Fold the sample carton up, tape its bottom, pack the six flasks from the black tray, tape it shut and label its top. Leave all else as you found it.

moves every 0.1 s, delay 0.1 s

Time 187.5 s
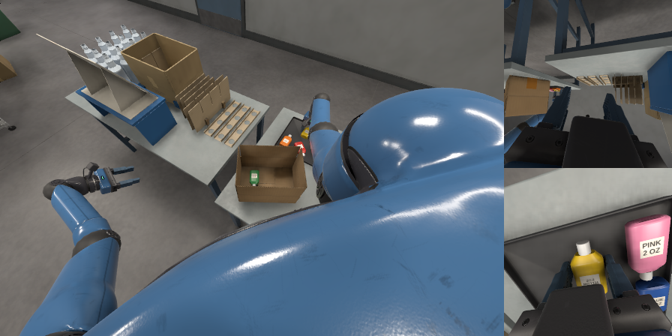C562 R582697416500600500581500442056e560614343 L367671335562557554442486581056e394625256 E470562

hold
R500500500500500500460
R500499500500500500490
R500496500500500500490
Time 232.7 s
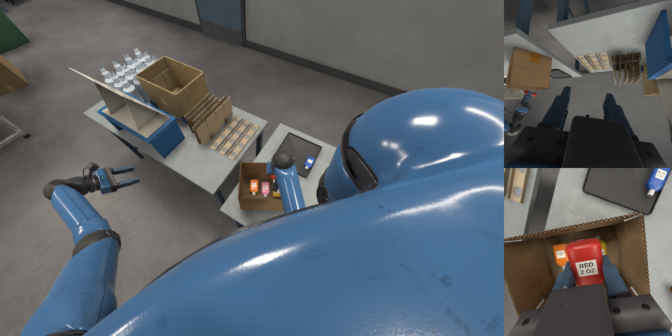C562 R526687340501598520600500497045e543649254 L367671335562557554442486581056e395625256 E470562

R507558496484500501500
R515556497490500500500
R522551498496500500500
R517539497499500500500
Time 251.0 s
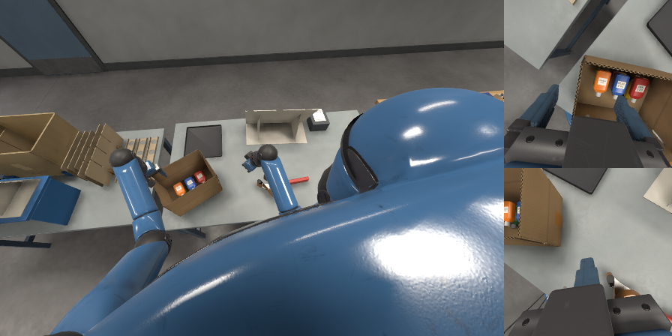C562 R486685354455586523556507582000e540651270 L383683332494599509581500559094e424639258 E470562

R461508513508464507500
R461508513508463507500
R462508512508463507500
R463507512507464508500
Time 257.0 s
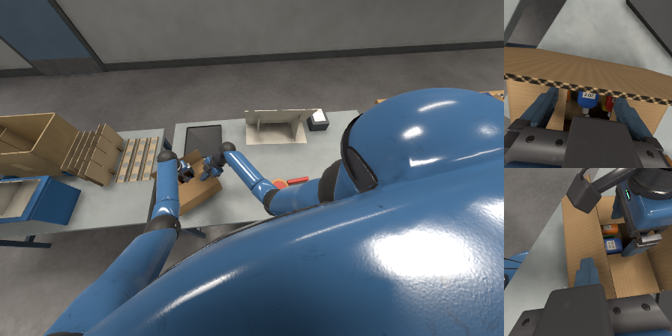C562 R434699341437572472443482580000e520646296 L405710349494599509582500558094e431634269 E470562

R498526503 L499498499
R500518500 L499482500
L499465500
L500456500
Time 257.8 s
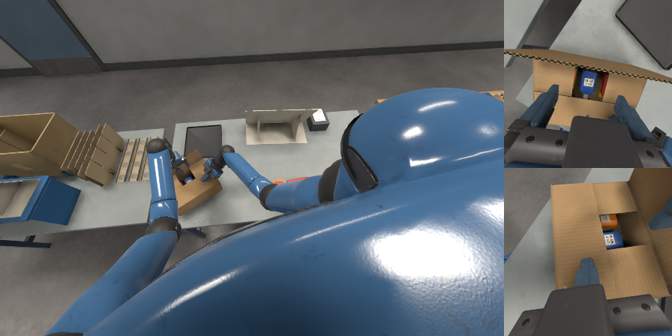C562 R432707343437573472444482581000e518645299 L404686350494599509582500558094e430634270 E470562

L482484533
L479496535
L480507532
L489522518
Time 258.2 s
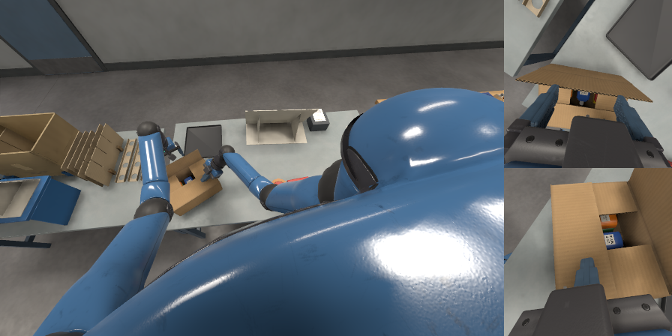C562 R433707343437573472444482581000e518645298 L397681364494599508582500558094e424619285 E470562

L499533504
L505525493
L509509488
L512503484
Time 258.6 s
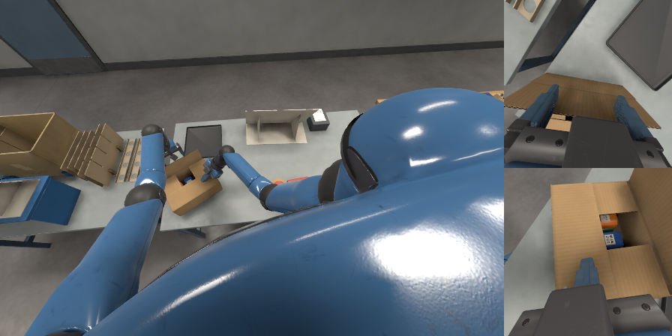C562 R433707342437573472444482581000e518645298 L396691365494599509582500558094e425620284 E470562

L514504481
L515508478
L516512478
L515517479
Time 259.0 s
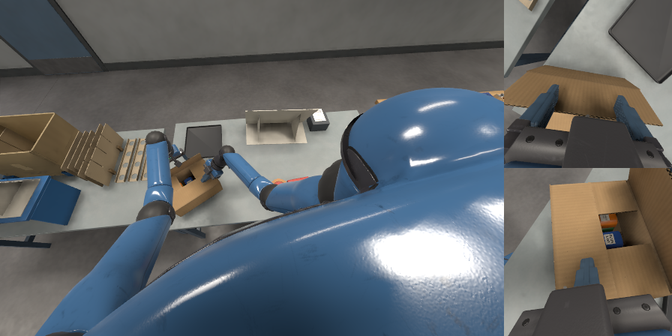C562 R433707342437573472443483581000e518645299 L402693357494599510581499558094e429630274 E470562

L513521481
L511524484
L509527487
L506529491
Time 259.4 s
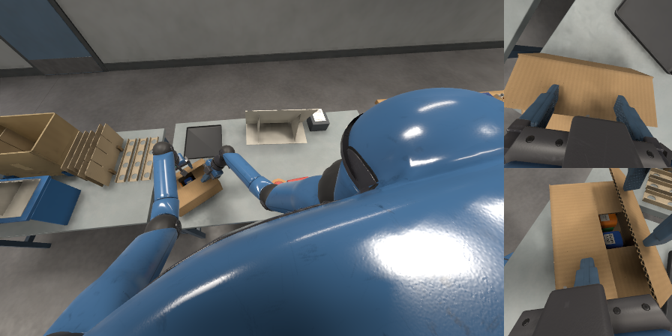C562 R433707342437573472443483581000e518645299 L407700351494599510581499558094e432635268 E470562

R500501500 L503527495
R503487496 L499504501
R508471491 L495479506
R515465491 L490467510
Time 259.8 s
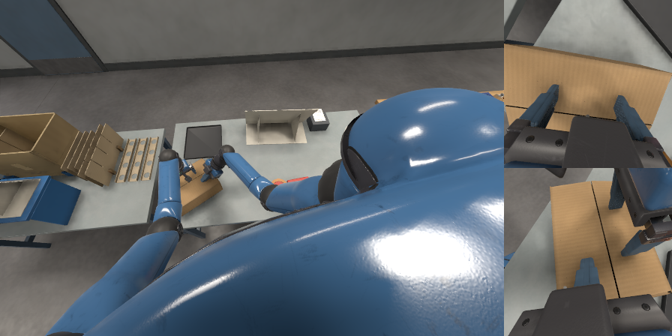C562 R434703341437573472444483581000e521646295 L408705349494599509581500558094e432635268 E470562

R522466495 L486466511
R527470506 L483467503
R529476515 L482469494
R519486513 L487481493
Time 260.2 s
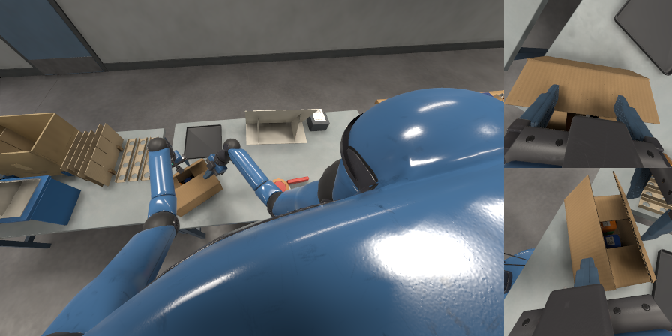C562 R443689342437573472444482581000e526648292 L401690352494599509582500558094e429633270 E470562

L495494497
R501499500
hold
R502499501499501499540 L500498500
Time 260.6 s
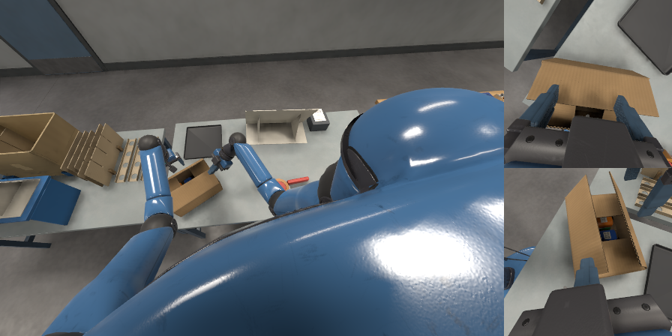C562 R447686344438573472443483581000e526648293 L399687350494599509582500558094e428633269 E470562

R511496509497512496540 L498489505503500501500
R522493518494524493540 L496480511505500502500
R530498518491529490540 L496475513506500502500
R533506515488531489540 L496474514507500502500
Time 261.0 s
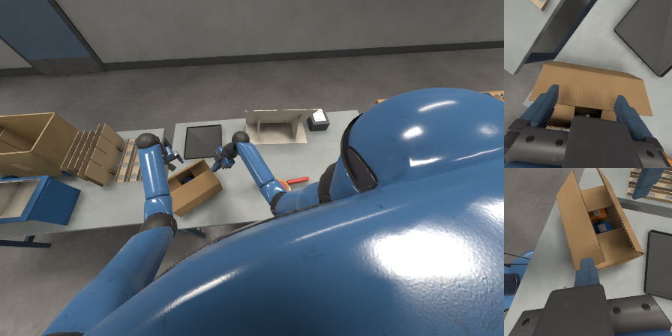C562 R454685349438576482463492593002e530649290 L398681353492599514582498558094e428633270 E470562

R535512512487532490540 L496474514507500503500
R536513511487531490533 L495474514507500503500
R537514509486531490500 L495474513507500502500
R537514508486532491500 L495476513507500502500
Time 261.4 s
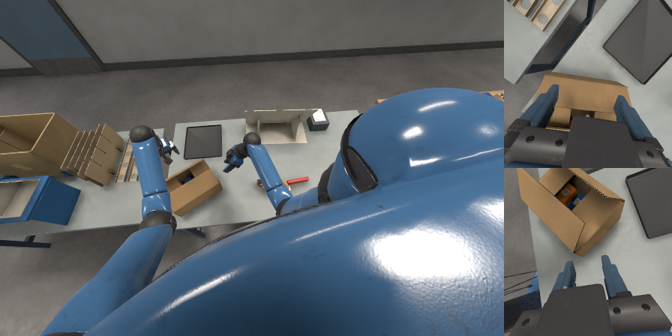C562 R469690354445583494511514598057e534650284 L396670360489596524582495557094e427631272 E470562

R537514508487533492500 L497484508
R538514507488533492500
R538514505488532492500
R539514503488533493500 L500500500501500500500
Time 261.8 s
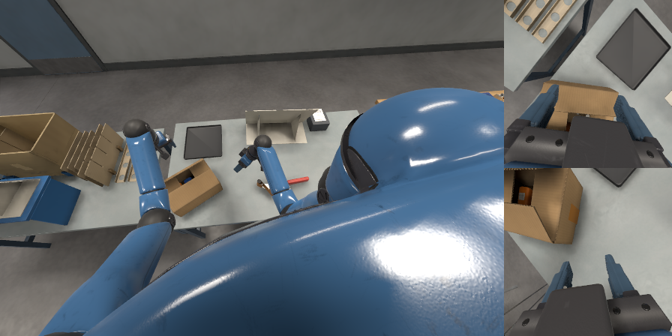C562 R486696358454589502559528576057e537651280 L395664362487595529582494557094e427631273 E470562

R539514503489534494500
R539514502489533494500
R539513500489533494500
R539513499490534494500
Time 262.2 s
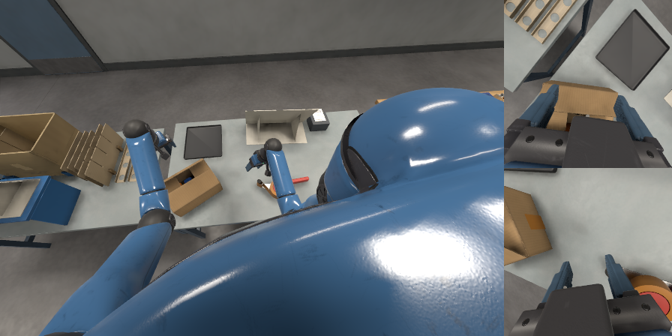C562 R503702359465593507590531531057e538651276 L395664362487595530582493557094e427631272 E470562

R540513498491534494500
R540512497491534494500
R539512496491534494500
R539512495492534494500
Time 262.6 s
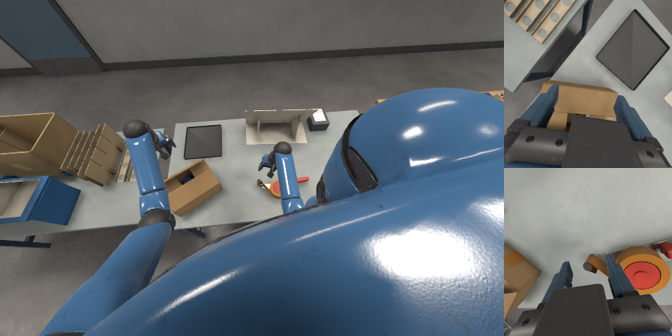C562 R521708358477597508594524477057e539651273 L395664362487595530582493557094e427631272 E470562

R539512494492534494500
R539512492493535494500
R538511491494535494500
R537510490494535494500
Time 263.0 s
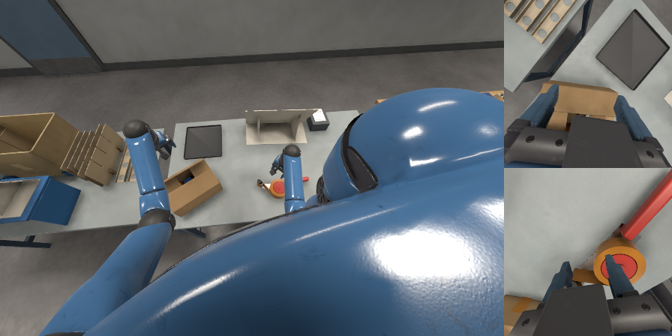C562 R538713354489599505570511430057e539651271 L395664362487595530582493557094e427631272 E470562

R537510489494535494500
R536509489495533494500
R523506493497521496500
R508502498499507498500
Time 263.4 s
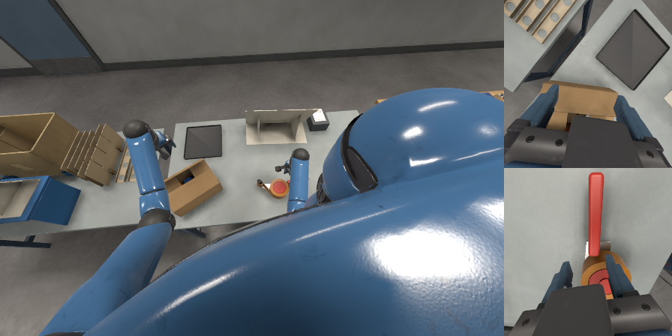C562 R554718350499600500528500404057e539651272 L395664362487595530582493557094e427631272 E470562

hold
hold
hold
R500499500500500500500
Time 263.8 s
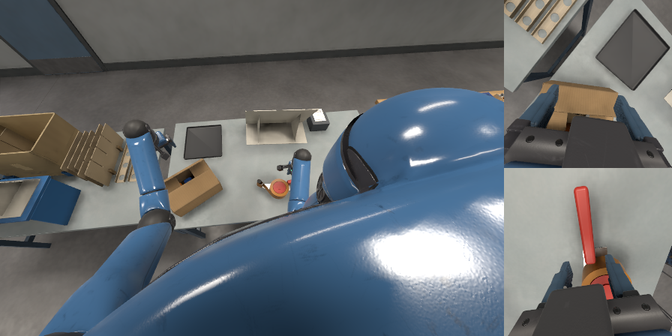C562 R555718350500600500526500403057e539651272 L395664362487595530582493557094e427631272 E470562

R500505499500502500500
R501515496500505500500
R501523495500506500500
R501525498
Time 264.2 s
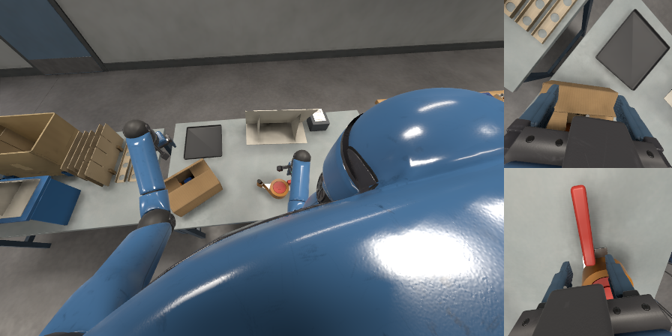C562 R555722349500600499521499402057e539651272 L395664362487595530582493557094e427631272 E470562

R500526500
R500526500
R500520499
R500509500
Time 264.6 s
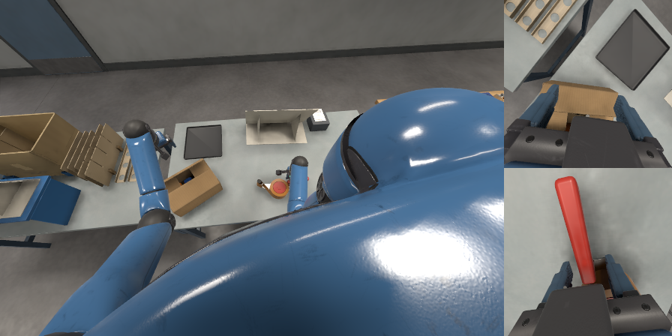C562 R555734348500600499519499402057e539651274 L395664362487595530582493557094e427631272 E470562

R500502500
hold
hold
R500501500500500500460
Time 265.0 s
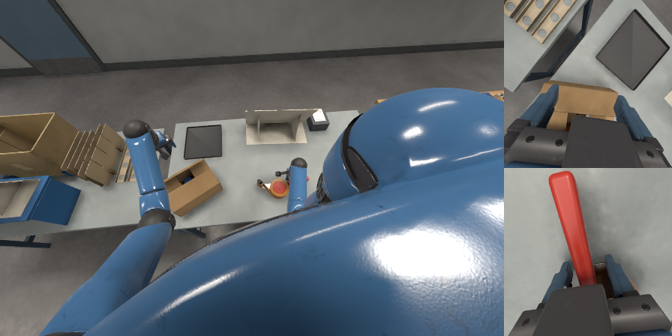C562 R555735349500600500519500402057e539651275 L395664363487595530582493557094e427631273 E470562

R500501500500500500460
R500501500500500500460
hold
R500501500501500500460
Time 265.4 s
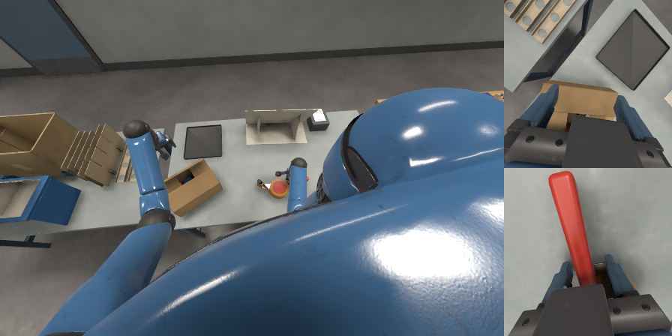C562 R555735349500600499519499402044e539651275 L395664362487595530582493557094e427631272 E470562

R500501498500500500465
R500501499
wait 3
R500496500
R500484500
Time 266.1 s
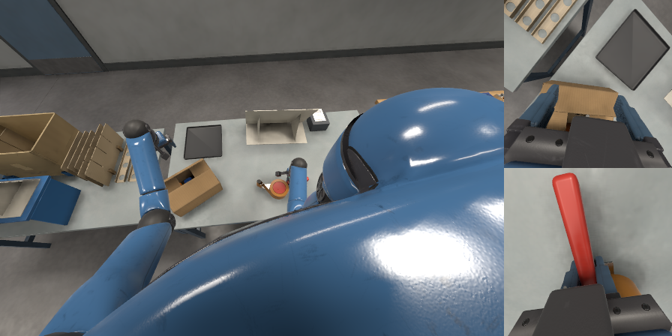C562 R555735349500600500519500402026e539651274 L395664362487595530582493557094e427631272 E470562

R500473500
R500469499
R500469499
R500470500
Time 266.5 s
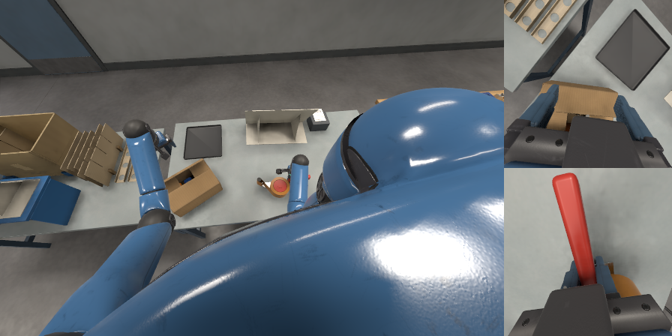C562 R555724348501600500519500402026e538651271 L395664362487595530582493557094e427631272 E470562

R500476500
R500488500
hold
hold
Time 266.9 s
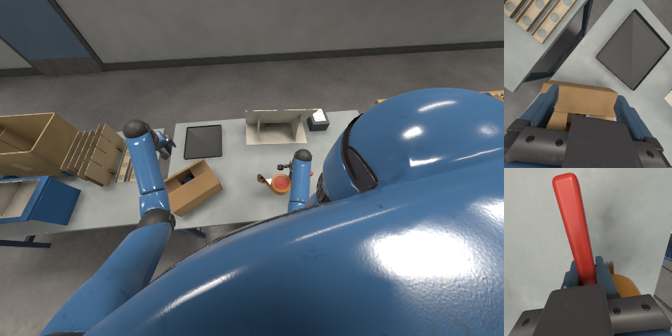C562 R555716348501600500519500402026e538651270 L395664362487595530582493557094e427631272 E470562

hold
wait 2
R499498499
R499498499499500502500
hold
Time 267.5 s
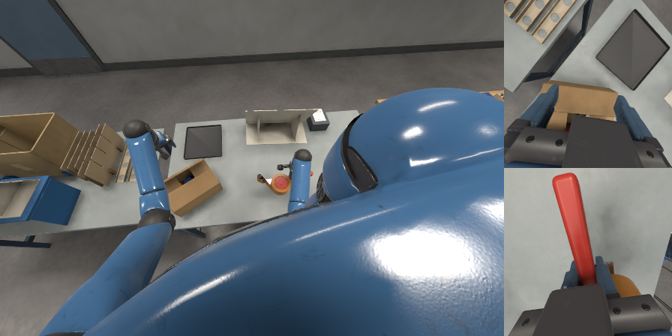C562 R555716348501600500519500402026e538651270 L395664362487595530582493557094e427631272 E470562

hold
R500498499
R500497500501499500500 L501500500500501500500
R501488507505497498500 L508499502501505500500
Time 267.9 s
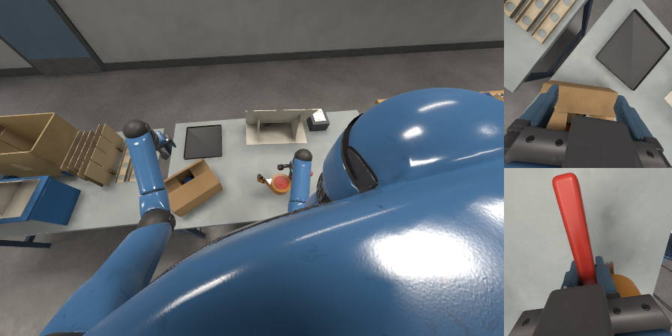C562 R555716348500600500519500402026e538651270 L395664362487595530582493557094e427631272 E470562

R502478515509494496500 L515497505502509500500
R503473519511492495500 L519496506503510500500
R503471521512491495500 L521496507503512500500
R504462528516488493500 L528496510504516500500
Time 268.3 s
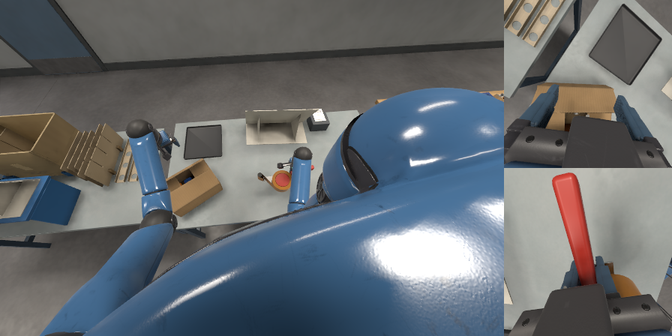C562 R556707355507599515530512405026e538651268 L402663365492594534589491545094e429632272 E470562

R505452536521485490500 L535494513505520499500
R505446540524483489500 L539494513505522499500
R505444540524483488500 L539493513506523499500
R504443539524483488500 L539493513506523499500
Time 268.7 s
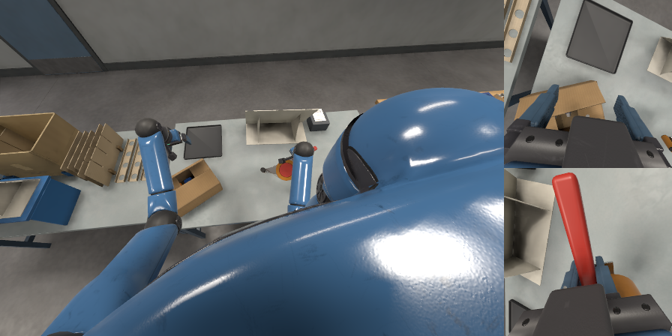C562 R558686371514587548554533423026e538651266 L417661370504591541598489515094e433632272 E470562

R503442540524483489500 L539493513506522499500
R503442539524483489500 L540494513506522499500
R503442539525483489500 L540494512506523499500
R502442538525483488500 L540494512506523499500
